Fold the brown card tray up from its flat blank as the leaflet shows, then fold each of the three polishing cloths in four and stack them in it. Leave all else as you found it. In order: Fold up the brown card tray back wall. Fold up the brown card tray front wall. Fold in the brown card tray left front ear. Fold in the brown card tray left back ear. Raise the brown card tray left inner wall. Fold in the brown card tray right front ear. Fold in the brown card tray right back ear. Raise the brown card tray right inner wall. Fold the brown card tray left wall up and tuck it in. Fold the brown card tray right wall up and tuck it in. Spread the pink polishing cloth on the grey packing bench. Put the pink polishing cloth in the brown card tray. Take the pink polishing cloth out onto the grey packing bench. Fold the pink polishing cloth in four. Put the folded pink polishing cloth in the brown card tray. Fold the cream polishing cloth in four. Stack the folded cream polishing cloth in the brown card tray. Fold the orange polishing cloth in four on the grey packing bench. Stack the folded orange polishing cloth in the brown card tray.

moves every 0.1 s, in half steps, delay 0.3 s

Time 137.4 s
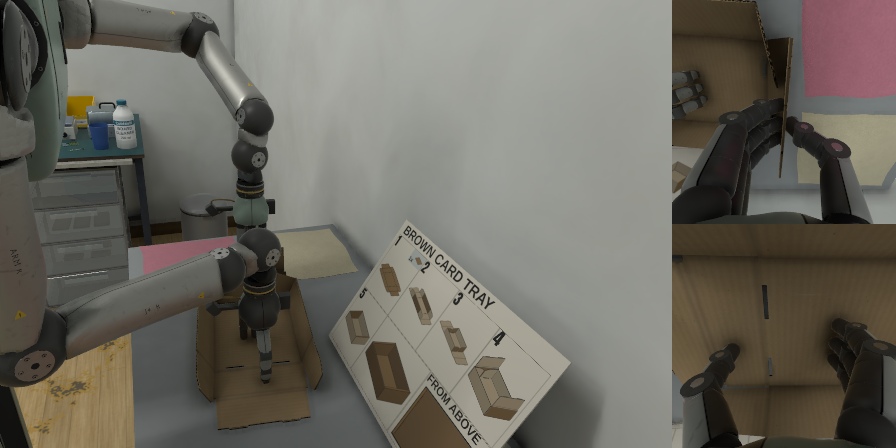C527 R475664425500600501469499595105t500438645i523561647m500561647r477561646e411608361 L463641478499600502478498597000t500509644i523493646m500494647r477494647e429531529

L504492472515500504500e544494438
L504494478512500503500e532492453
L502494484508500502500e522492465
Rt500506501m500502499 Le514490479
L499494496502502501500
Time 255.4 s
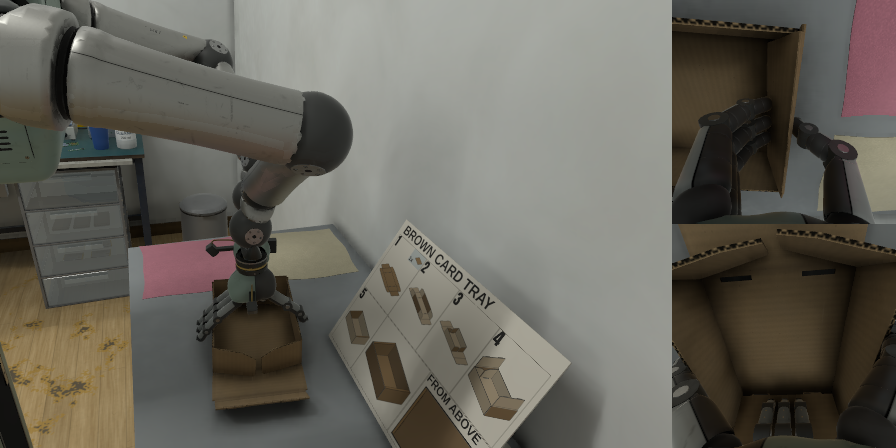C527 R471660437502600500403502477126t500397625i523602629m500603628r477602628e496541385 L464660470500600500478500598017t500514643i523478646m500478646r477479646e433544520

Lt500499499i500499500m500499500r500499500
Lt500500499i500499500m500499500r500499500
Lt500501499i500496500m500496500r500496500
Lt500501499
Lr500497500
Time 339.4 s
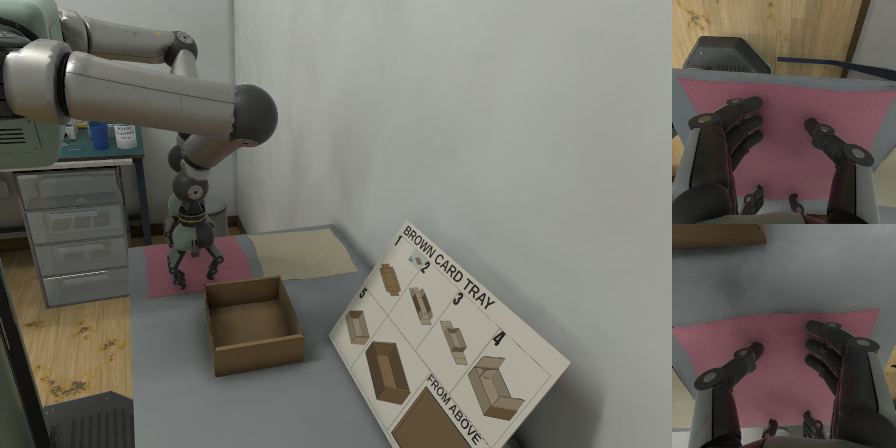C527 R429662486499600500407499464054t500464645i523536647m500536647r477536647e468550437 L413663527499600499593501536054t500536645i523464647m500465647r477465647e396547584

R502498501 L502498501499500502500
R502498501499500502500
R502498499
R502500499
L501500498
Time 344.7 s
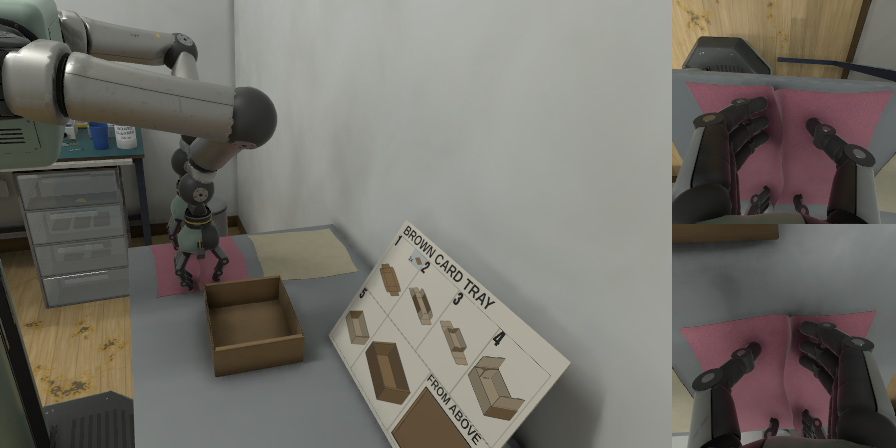C527 R431664487499600500407499464042t500465645i523525646m500524646r477524647e467551436 L414665527498600499593502536040t500534645i523474646m500476647r477477647e397548584

Ri500496501m500495500r500495500 Lt500495500i500504501m500505500r500505500
R497504497i500496500m500495500r500495500 Lt500495500i500504500m500505500r500505500
Rt500506500i500495500m500495500r500495500 Lt500494500i500505500m500505500r500505500
Rt500506500i500495500m500495500r500495500 Li500505500m500505500r500505500
R497506497i500495500m500495500r500495500 Lt500494500m500505500r500505500
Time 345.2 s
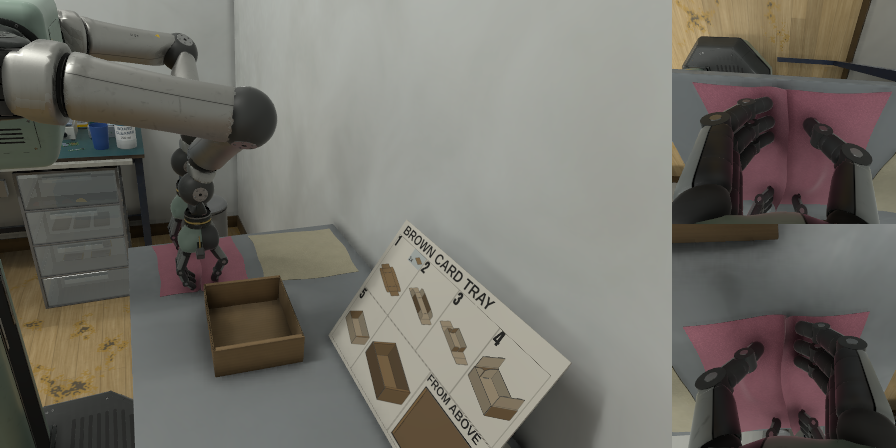C527 R431664487499600500407499464032t500468645i523520647m500518647r477517647e467551437 L414665527498600500593502536030t500531645i523480646m500483647r477484647e397548584

Rt500506499i500495500m500495500r500495500 Lt500494500i500504500m500505500r500505500
Rt500506499i500495500m500495500r500495500 Lt500494500i500504500m500505500r500505500
Ri500496500m500495500r500495500 Lt500494500i500504501m500505500r500505500
R497504497t500505500i500496500m500495500r500495500 Lt500494500i500504501m500505500r500505500
R499504498t500505500i500496500m500495500r500495500 Lt500494499i500504500m500505500r500505500
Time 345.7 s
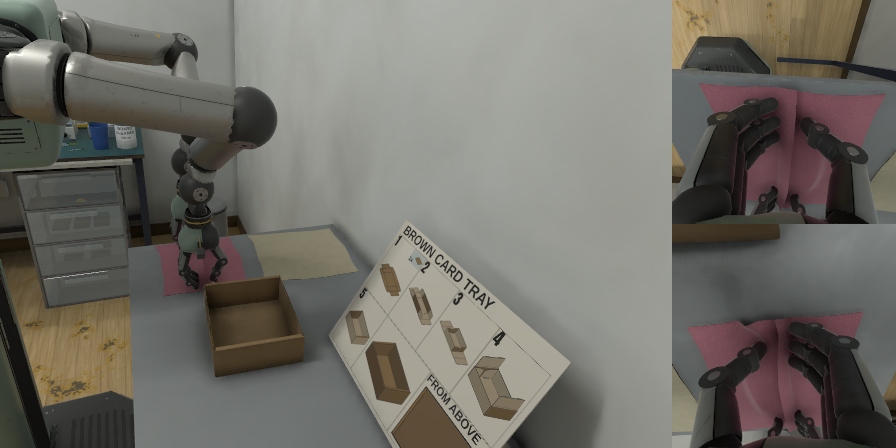C527 R431664487499600500407499463019t500474645i523512646m500510646r477509647e467551437 L414664527499600500593502536018t500526645i523487646m500490647r477491647e397548584

Ri500496500m500495500r500495500 Lt500493499i500505500m500505500r500505500
Rt500505500i500496500m500495500r500495500 Li500505500m500506500r500505500
Rt500505500i500496500m500495500r500496500 Lt500494500m500505500r500504500
R499506498t500505500i500496501 L498504499t500495500i500504501
Rt500505500i500496501 Lt500495500i500504501
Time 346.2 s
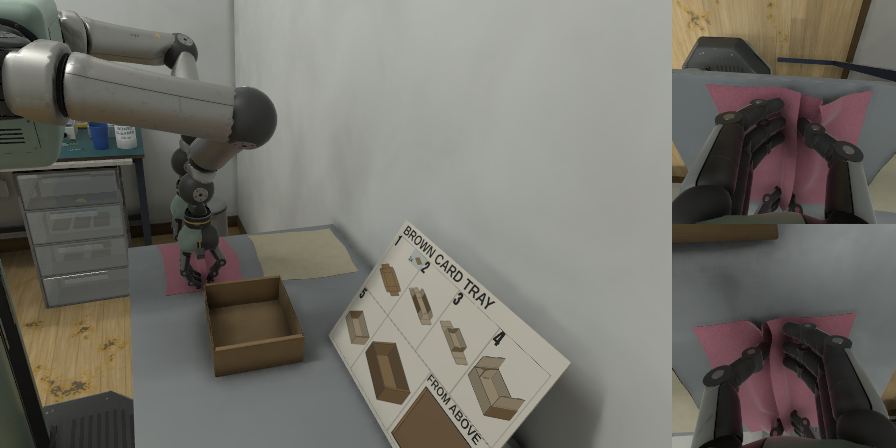C527 R431664487498600500407498463009t500478645i523507646m500504646r477503647e467551436 L414665527498600500593502536006t500520645i523493646m500497647r477497647e397548584

Rt500505500i500496501 Lt500494500i500504501
R497506497t500506500i500497500 Lt500493499i500504500
R497506497t500506500 Lt500495498i500501499m500503498r500502499
R497504497t500507499 Lt500492497i500503499m500505498r500504499
Rt500504499 L496504499t500490496i500504498m500507497r500505498
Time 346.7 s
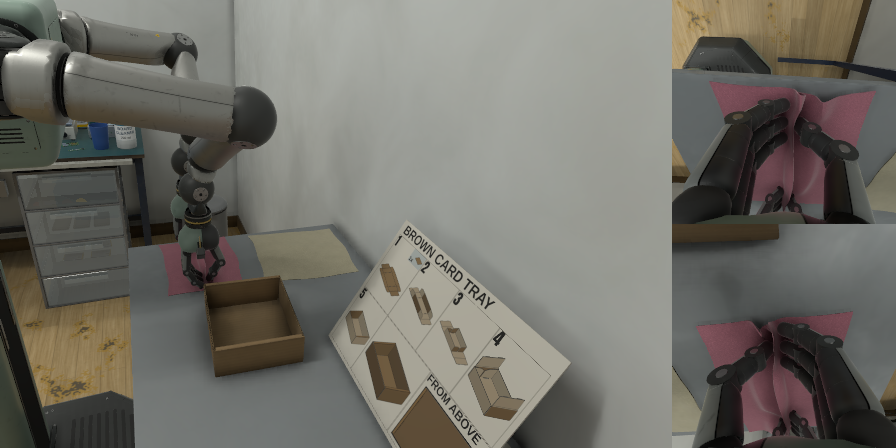C527 R431664487499600500407499464004t500480646i523501647m500502647r477501647e467551437 L414664527498600500593502536003t500518646i523498647m500497648r477499647e397548584

Rt500507497i500497499m500495498r500497499
Rt500510496i500495498m500494497r500495498
hold
L498506499
R497506497m500494498
L498504499
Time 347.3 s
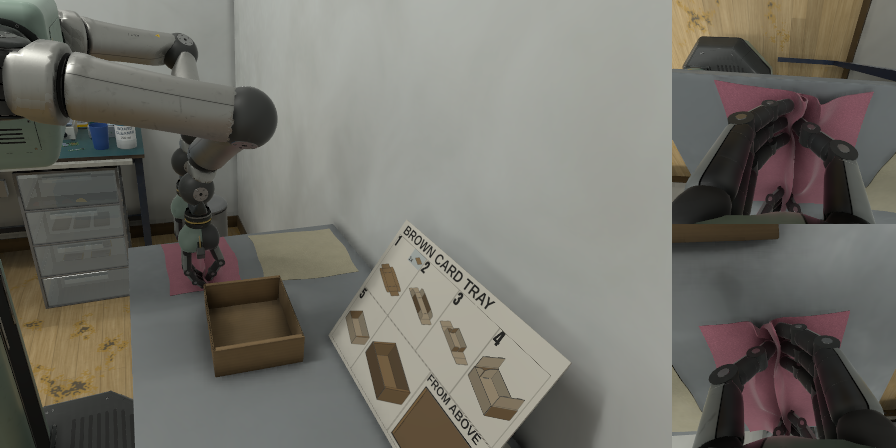C527 R431664487499600500407499463003t500482645i523498645m500502647r477499646e467551437 L414664527498600499593502536002t500517645i523502645m500497647r477502646e397548584

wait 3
L498506499
R499504496
L496504499
hold
R497506497
hold
hold
R499494496 L498494499
R497482495 L498482499
R497472497 L496470499
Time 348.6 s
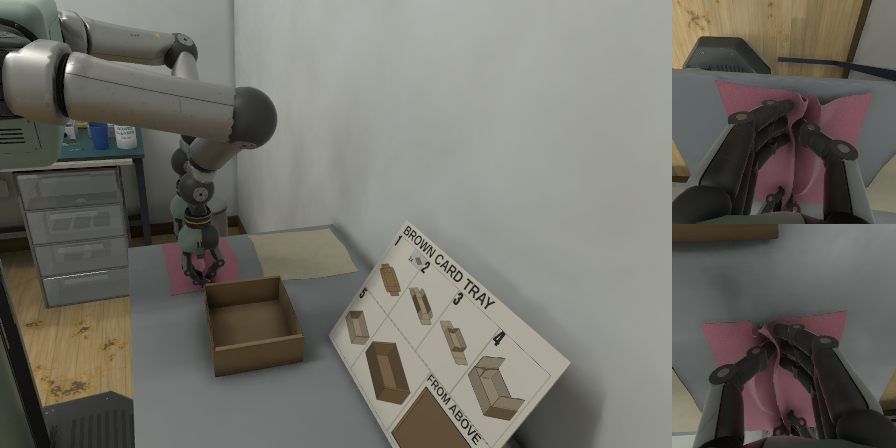C527 R431664487498600500407498463003t500482645i523497645m500502647r477499646e467551436 L414664527498600499593502536002t500517645i523502645m500497647r477502646e397548584

R497468497 L494466498
R495466496 L492466498
R493466496 L492468498
R493466496 L492466498
R491466495 L490466497
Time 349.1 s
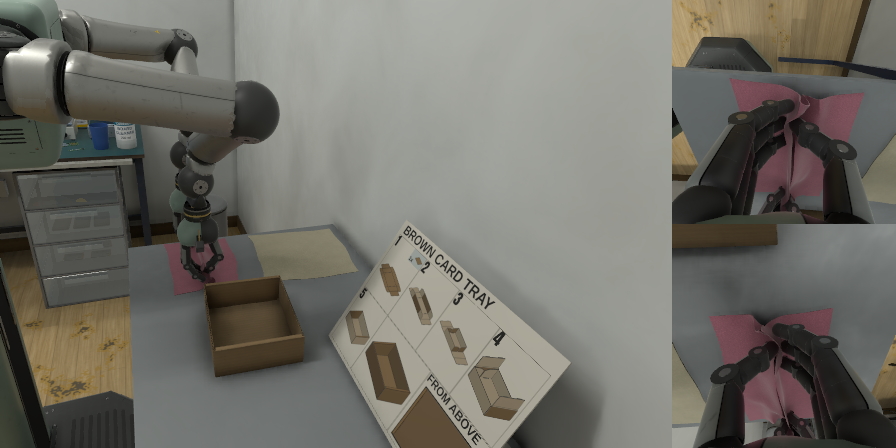C527 R430658486498600500407498463000t500485644i523496645m500503648r477498646e468547435 L413658527498600499593502536000t500515645i523502645m500497647r477503646e396544585

R489466495 L488464497
R489466495 L487464494
R488466492 L487466494
R490464493 L488466497
R491466495e501488496 L489468495e500474500
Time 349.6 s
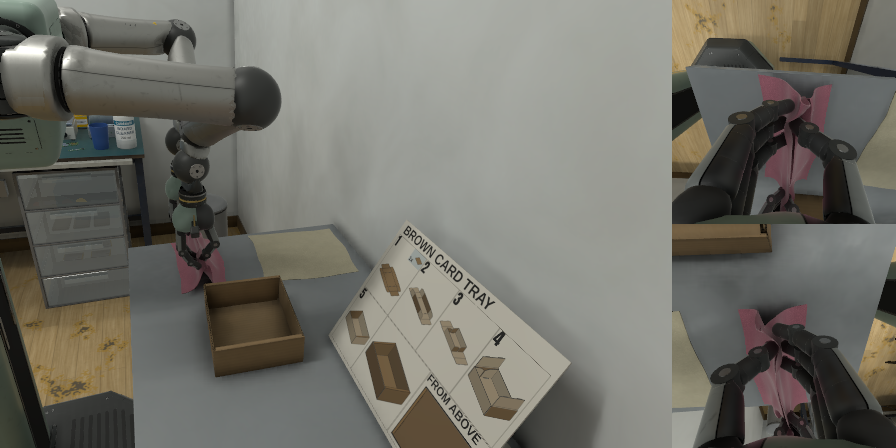C527 R428648485498600500407498464000t500485644i523496645m500503648r477498646e469541435 L411648526498600499593502536000t500515645i523502645m500497647r477503646e395538587

R489468495e499474502 L489468495e501484498
R489468495 L489468495e498474501
R491472495 L490470497e495476503
R493482496 L492482498
hold
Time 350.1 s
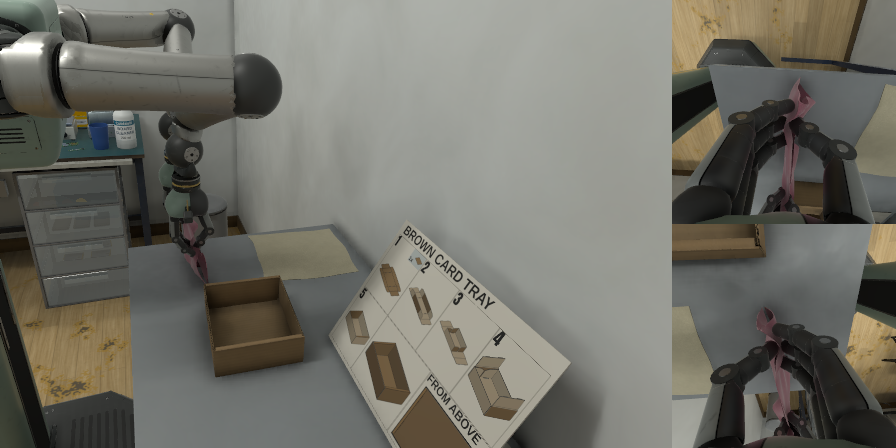C527 R426640485498600500407498463000t500485644i523496645m500503648r477498646e469535435 L409640525498600499593502536000t500515645i523502645m500497647r477503646e394532587

hold
R501500498
hold
hold
hold
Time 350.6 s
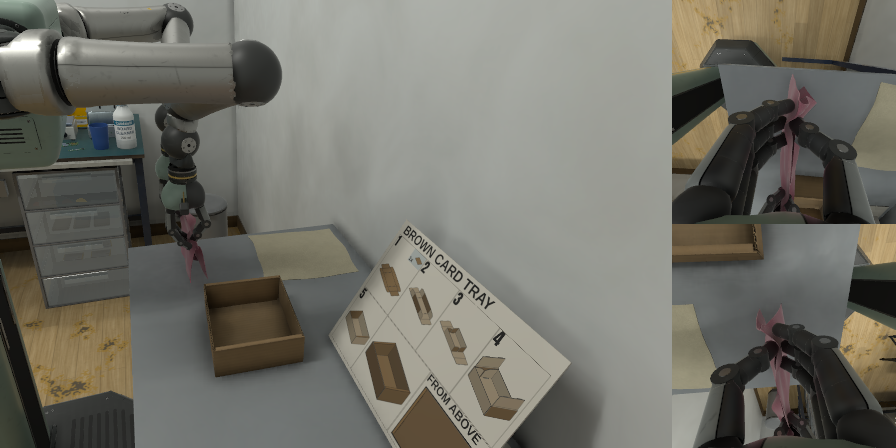C527 R425637484498600499407498463000t500485644i523496645m500503648r477498646e469533435 L408637525498600499593502536000t500515645i523502645m500497647r477503646e394530587

hold
hold
hold
hold
hold
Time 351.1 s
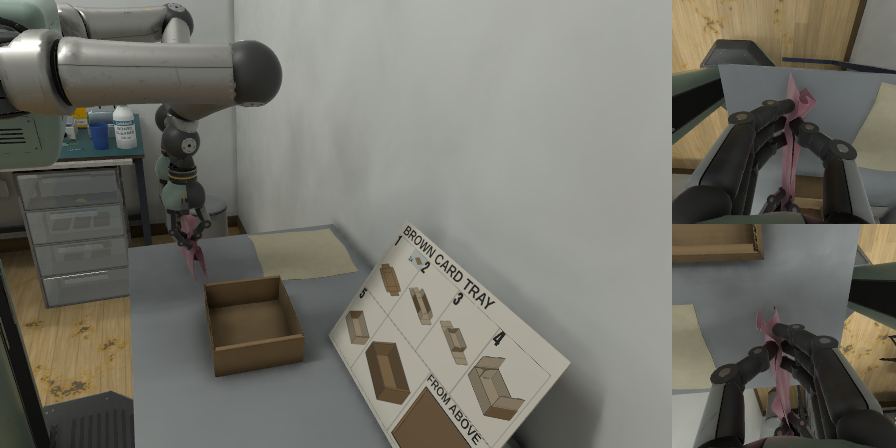C527 R425637484498600499407498463000t500485644i523496645m500503648r477498646e469533435 L408637525498600499593502536000t500515645i523502645m500497647r477503646e394531587

hold
hold
hold
hold
hold
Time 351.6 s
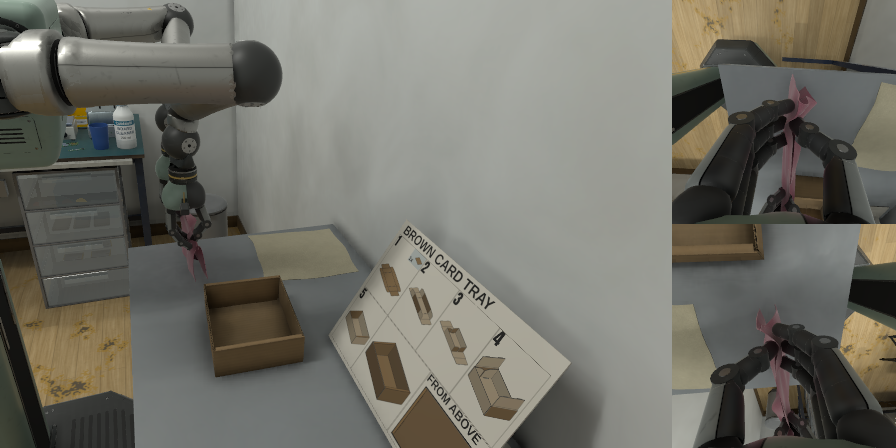C527 R425637484498600499407498463000t500485644i523496645m500503648r477498646e469533435 L408637525498600499593502536000t500515645i523502645m500497647r477503646e394531587

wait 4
R501500498 L500500500
R506508502 L506506502
R512516503499500502500 L512514503499500502500
R515520506 L515520504
R517520507499500502500 L517520505499500502500
R519518507499500504500 L519518505499500504500
